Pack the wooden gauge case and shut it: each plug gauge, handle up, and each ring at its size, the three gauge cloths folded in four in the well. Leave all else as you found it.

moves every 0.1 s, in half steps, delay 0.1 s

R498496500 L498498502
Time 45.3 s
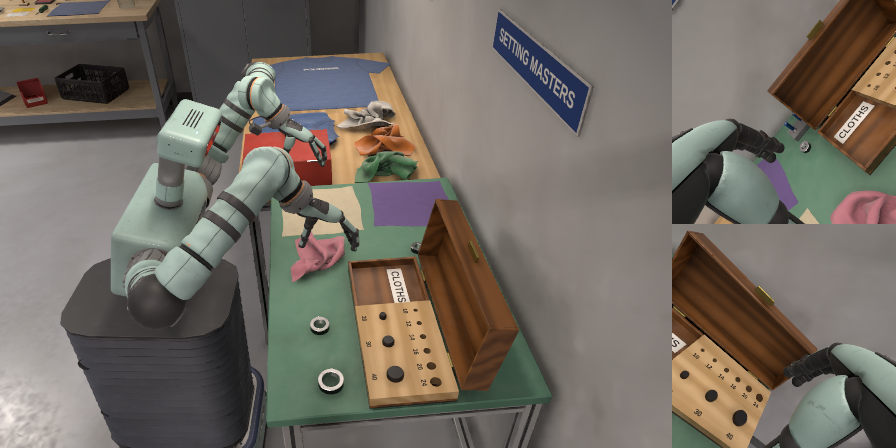C537 R488664448500600500600500500080t513490603i518589604m503590605e418655401 L469669535500600500400500500080t513510603i518411604m503410605e433643607

B504499498
R497498503 B515496492
L502498500 B528492484
B539489477
B547487473
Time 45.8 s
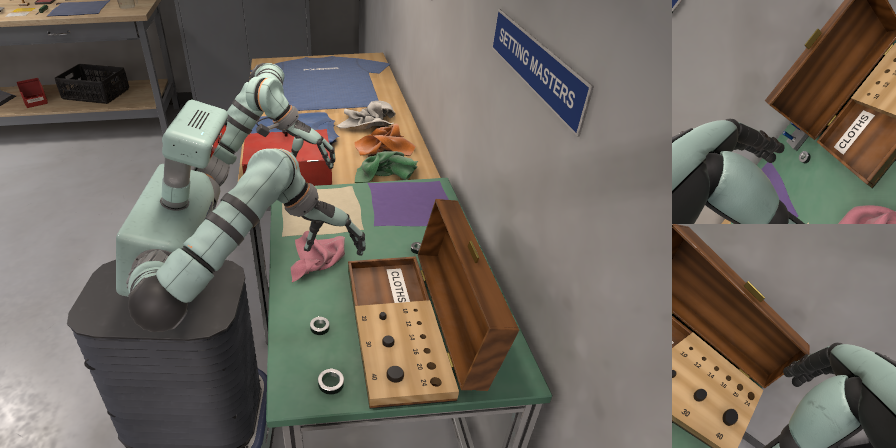C537 R495664440500600500600500495080t513490603i518589604m503590605e425655396 L480669527500600500400500504080t513510603i518411604m503410605e449643600

B550485471
B548486472
B542488476
B532491482
B519494489
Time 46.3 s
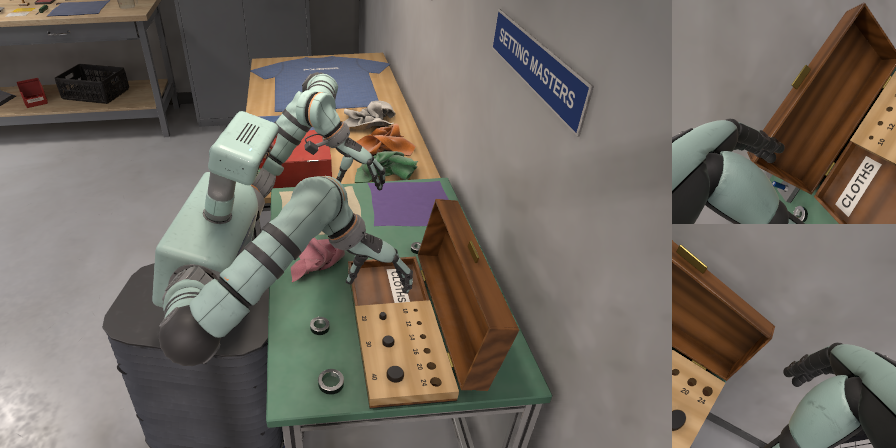C537 R512665419499600501599501486080t513490603i518589604m503590605e436656383 L507669507500600500401499514080t513510603i518411604m503410605e480642584

hold
hold
hold
R502498502
hold
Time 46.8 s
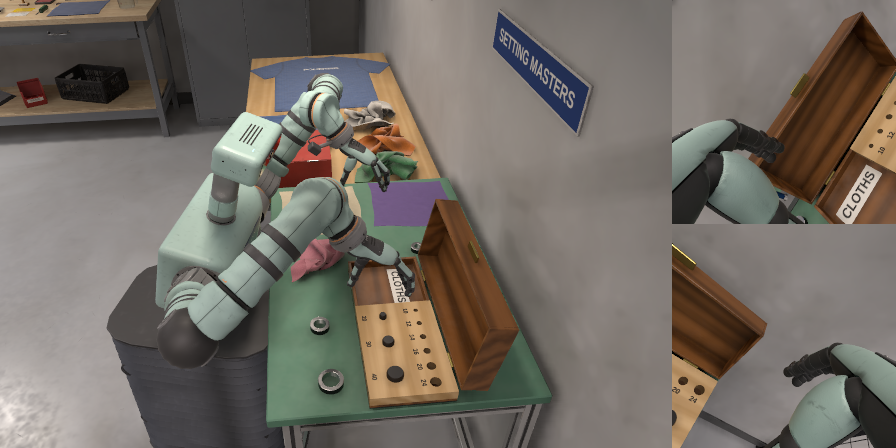C537 R511663418500600500599500485080t513490603i518589604m503590605e437655382 L506669507500600500401500515080t513510603i518411604m503410605e482643583

hold
hold
hold
hold
hold
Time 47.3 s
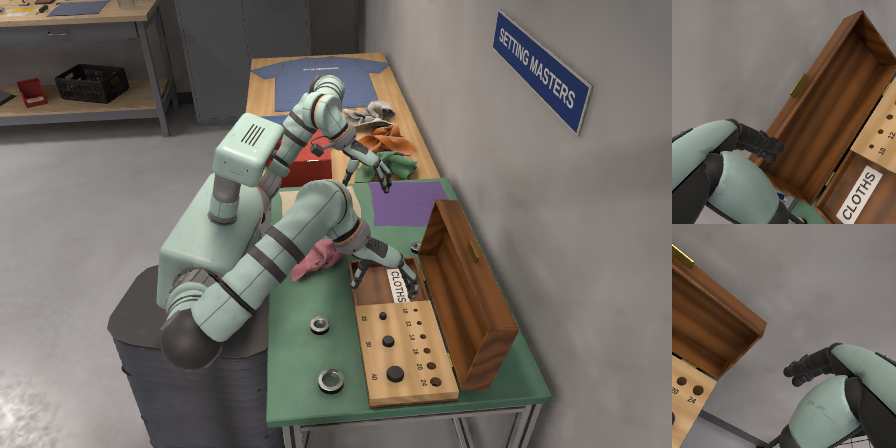C537 R512664418500600500599500485080t513490603i518589604m503590605e437655382 L507669506500600500401500515080t513510603i518411604m503410605e482643583

L506502515500504500500t500496501i500504501m500504500
L511506530500508498500t500490501i500510501m500510500
L516510544500512498500t500489501i500512501m500512500
L519514555500514498500t500487500i500512500m500512500
L521516565498516498500t500489500i500511500m500512500
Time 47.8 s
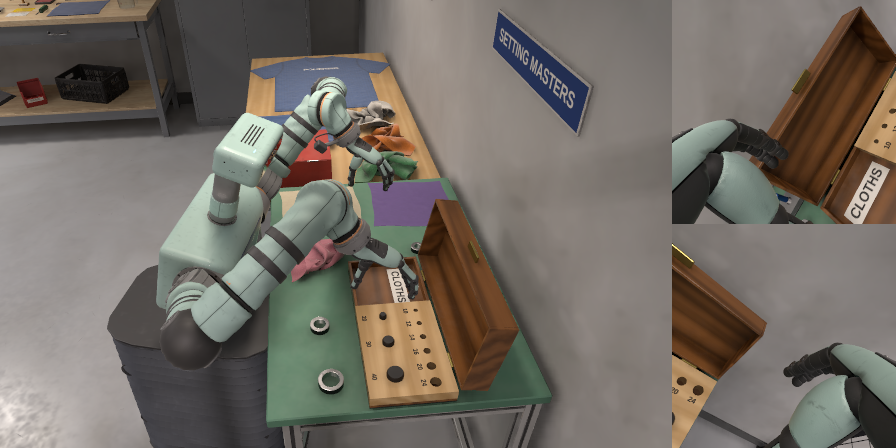C537 R513664418500600500599500485080t513490603i518589604m503590605e437655382 L511672515501600500403501523063t513499605i518423606m503422605e483649593

L524518568500518498500t500497500i500501500m500501500
L526518570500520498500t500487500i500508500m500506500
L526518570500520498500t500496500i500503500
L526518570500518498500t500492500i500505500m500504500
L526518570500518498500t501482496i500512498m500508498
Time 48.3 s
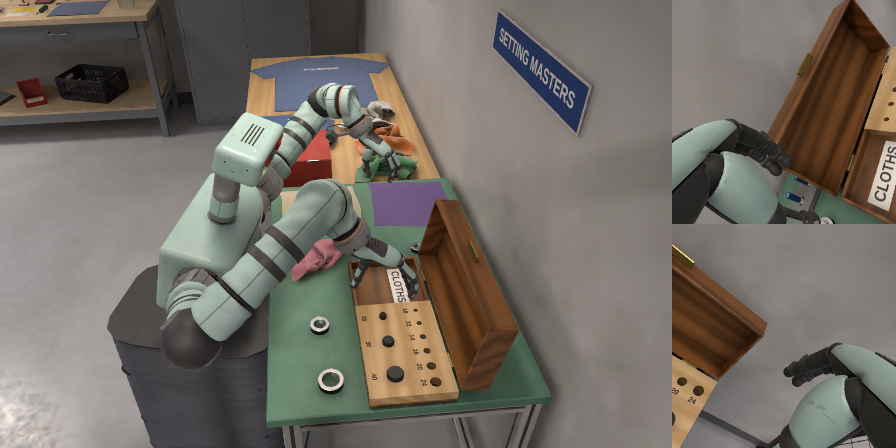C537 R513664418500600500599500485080t513490603i518589604m503590605e437655382 L518677532503600498408503539044t513488605i518432606m504430605e479661608

L526518568499520496500t500502500i500500499m500501500
L527520566499520496500i500498500
L530522561500518498500
L533524556500518498500
L538528551500520498500i500499500
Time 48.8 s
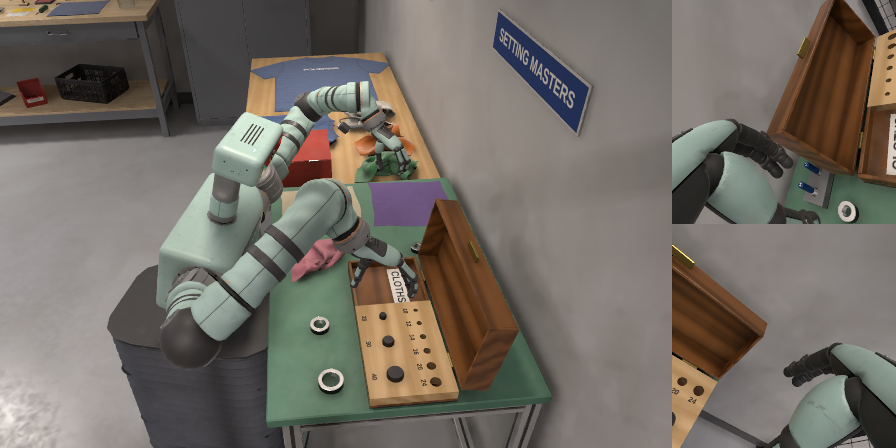C537 R512664418500600500599500485080t513490603i518589604m503590605e437655382 L527685552505600496418506557044t513489605i518433605m503432605e466672621

L541530544500520498500
L543532537499520496500
L548536532499522496500
L551540527500522498500
L554542522498520498500
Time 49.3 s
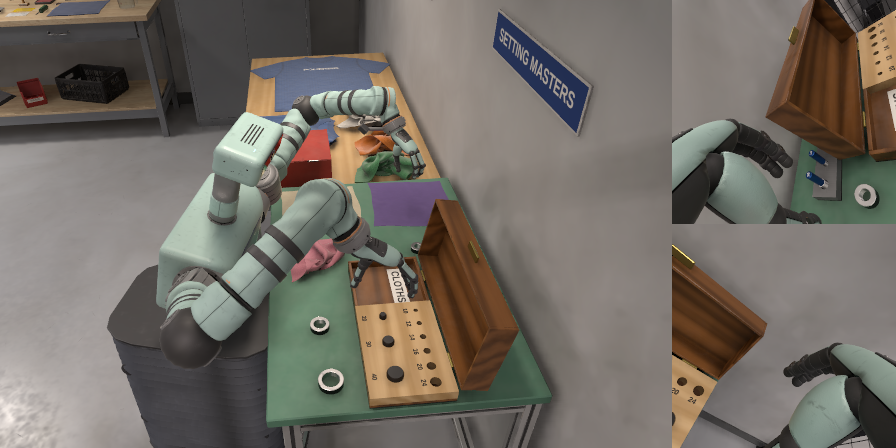C537 R512664418500600500599500485080t513490603i518589604m503590605e437655382 L541695562505600493432508573045t513490605i518432605m503432605e467676623

L555542518497520497500
L557542516499522496500
L557542516499522496500
L557544516498520498500
L557544516498520498500
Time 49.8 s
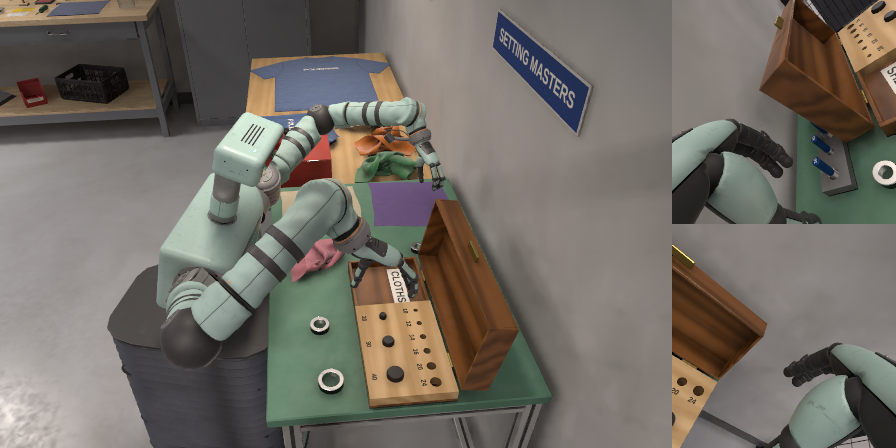C537 R513664418500600500599500485080t513490603i518589604m503590605e437655382 L558708568505599489448511585045t513490605i518432605m503432605e479682618

L556542514499520496500e557524462
L552538513499518496500e554528459
L544532513499516496500e556538457
L535526510500514498500e549538456
L526518506502510498500e538530461
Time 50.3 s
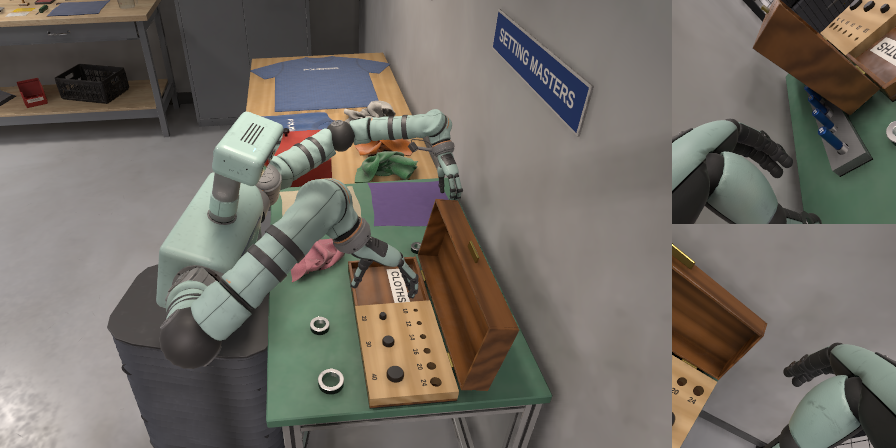C537 R513664418500600500599500485080t513490603i518589604m503590605e437655382 L572719572504599486464514592045t513490605i518432605m503432605e493691607

L513508501502504498500
L500500500
hold
hold
hold
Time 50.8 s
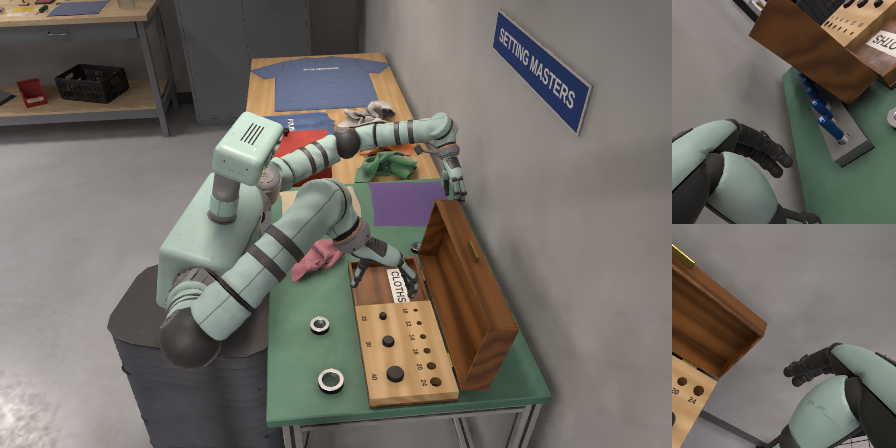C537 R512664418500600500599500485080t513490603i518589604m503590605e437655382 L573721572505599487466514593045t513490605i518432605m503432605e495693605

hold
L498494498
L496492499
hold
L496496499
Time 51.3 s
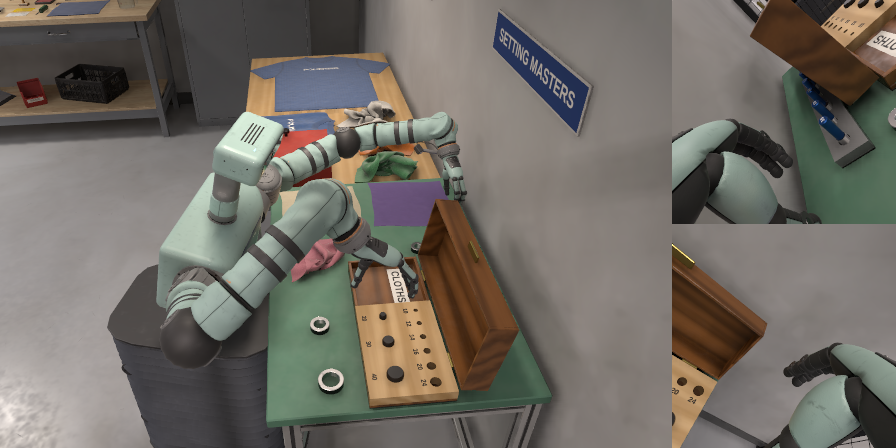C537 R513664418500600500599500485080t513490603i518589604m503590605e437655382 L573720572505599487466514593045t513490605i518432605m503432605e495693605

hold
hold
L496498491500496502500t500495500i500505500m500505500
L494498483502492502500
L490500476504488501500t500495500m500505500e495510507
L489500470504484501500t500493499i500504500
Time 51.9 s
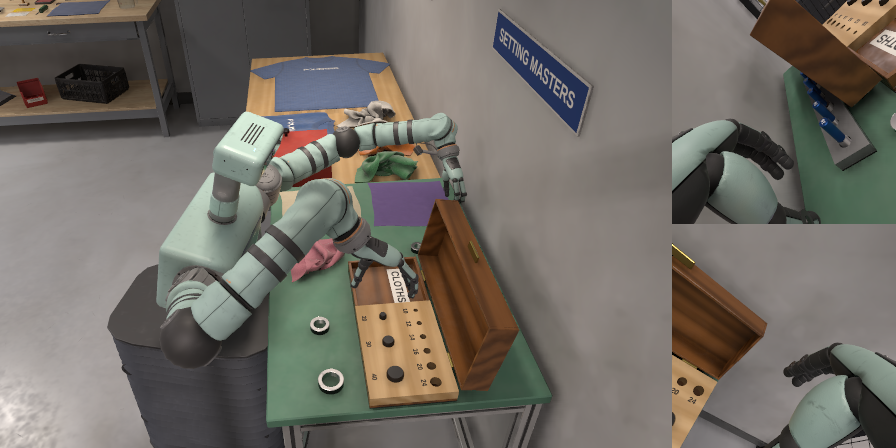C537 R513664418500600500599500485080t513490603i518589604m503590605e437655382 L573720569504599488462512592037t513486605i518436605m504436605e493694607

L488502466503482503500t500498500i500501500
L488500464503480503500
L487502462505478503500t500502500
L487502462505478503500
L487502462505480503500
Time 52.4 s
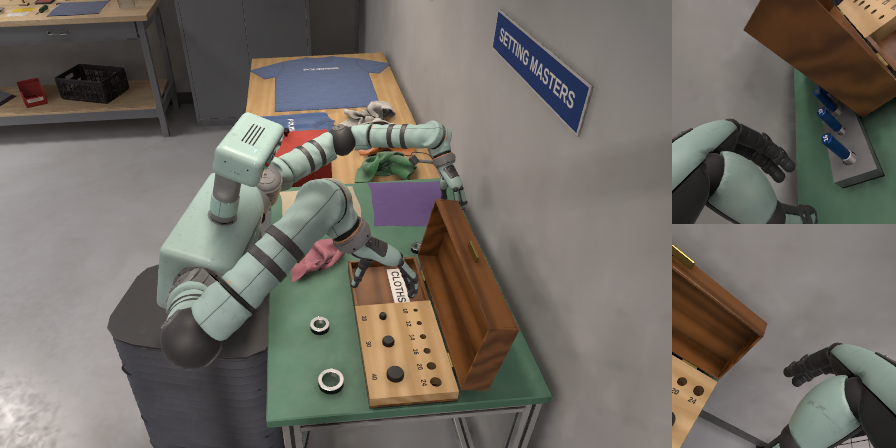C537 R512664418500600500599500485080t513490603i518589604m503590605e437655382 L570722560503600494444507583033t513484605i518438605m504437605e491692609

L489502461504480501500
L489504461504480501500
L490504463505480503500
L490506467503484503500
L491508471502488502500
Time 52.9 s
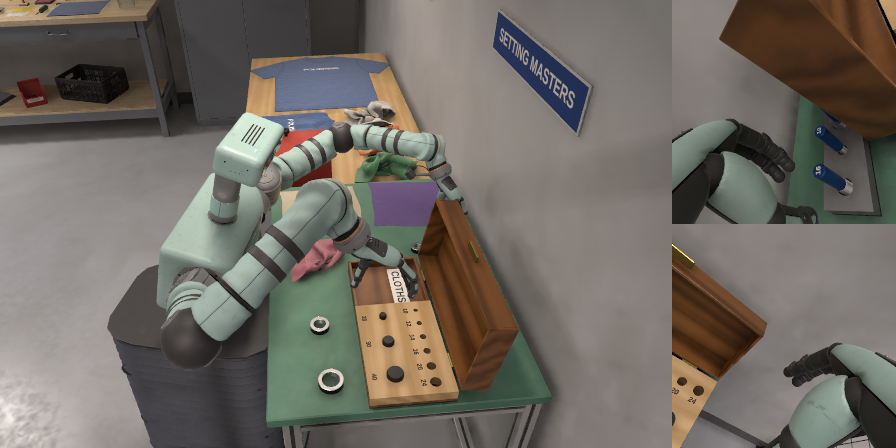C537 R513664418500600500599500485080t513490603i518589604m503590605e437655382 L568724549501600499429502571034t513484604i518438605m504437605e492690608

L495508479502492502500
L497508486
L497506495
L498500498
hold
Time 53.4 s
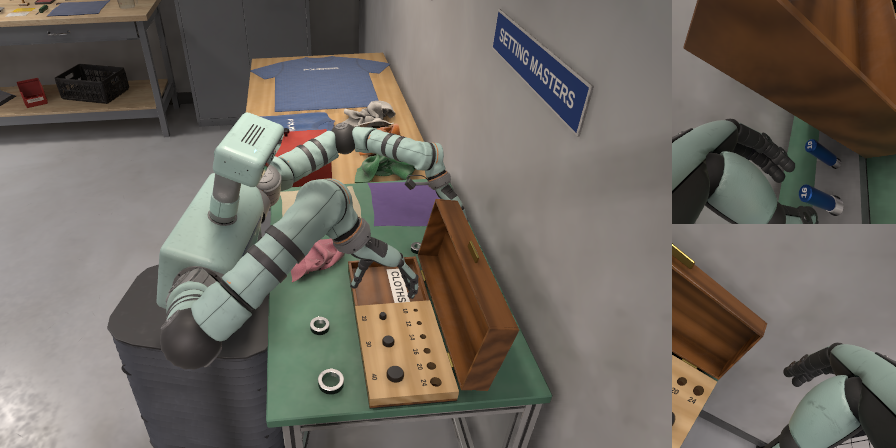C537 R513664418500600500599500485080t513490603i518589604m503590605e437655382 L567727545500600500426500567034t513484604i518438605m504437605e493690607

hold
L498502500
L498510500
L498514500
L498516498
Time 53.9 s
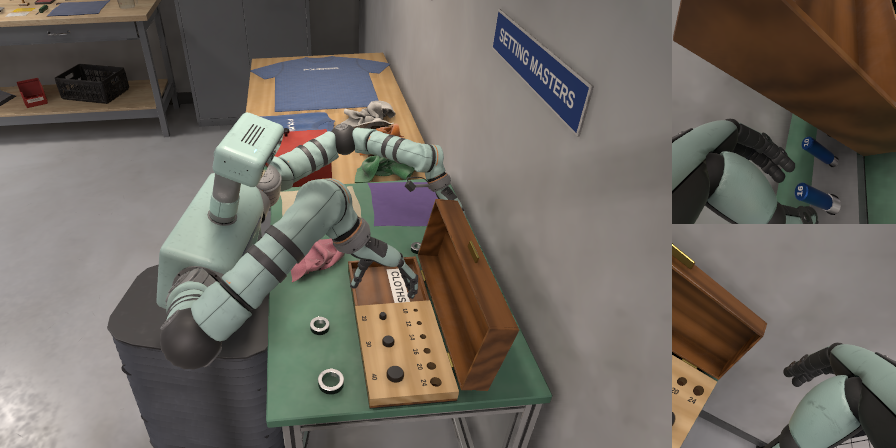C537 R513664418500600500599500485080t513490603i518589604m503590605e437655382 L568728545500600500426500567034t513484604i518438605m504437605e493691607

L496522499
L496524501
L498522500
L498520500
L498514500
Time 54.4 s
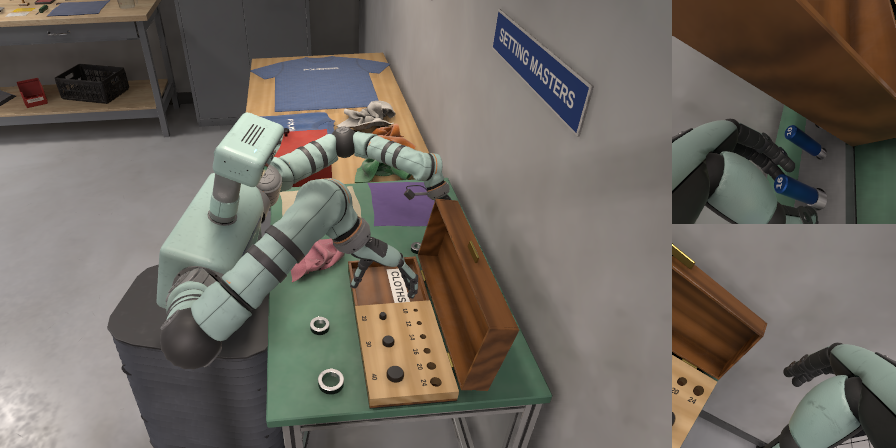C537 R513664418500600500599500485080t513490603i518589604m503590605e437655382 L567736545500600500426500567034t513484604i518438605m504437605e493694607

L498508500
L498504500
hold
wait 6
Lt500495500i500505500m500505500
hold
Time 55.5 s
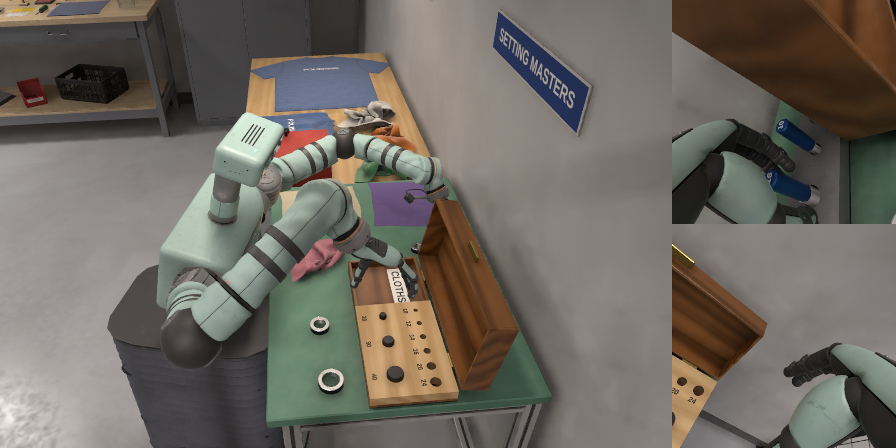C537 R513664418500600500599500485080t513490603i518589604m503590605e437655382 L567738545500600500426500567034t513484604i518438605m504438605e493695607

Lt500495500i500505500m500505500
Lt500496500i500505500m500505500
Lt500496500i500505500m500505500
Lt500496500i500505500m500505500
Lt500496500i500505500m500505500
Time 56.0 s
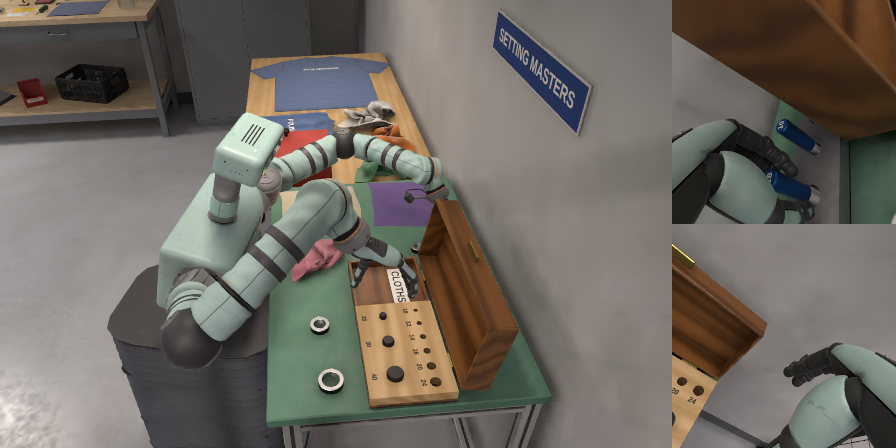C537 R513664418500600500599500485080t513490603i518589604m503590605e437655382 L567738545500600500426500567020t513478604i518445605m504445605e493695607

Lt500496500i500505500m500505500
Lt500496500i500506500m500505500
Lt500496500i500506500m500505500
Lt499500500i500501500m500506500
Lt500494498i500504498m500502499
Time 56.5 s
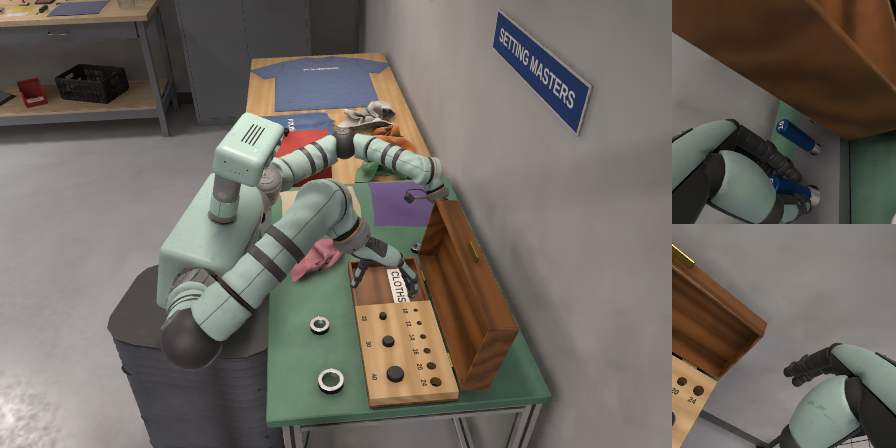C537 R513664418500600500599500485080t513490603i518589604m503590605e437655382 L567738545500600500426500567009t513474605i518452606m504452606e493695607

Lt501486495i499508496m500503497
Lt502479492i499512495m500504496
Lt502481493
Lt501486496i499509497m501505498
Lm501506498
